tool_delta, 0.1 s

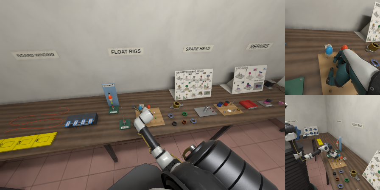R -6 669 496, -36 91 18, 44 0 90, 19, tips 17 23 106, 17 71 108, 6 44 74, -10 40 66, -21 39 59. Base. Head -34 40. Camera 708, 1 66 75, 100 -1 0

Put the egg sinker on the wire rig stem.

R499500502500500500501t499499500i499500500m500500499r500500499l501500499 B500500500
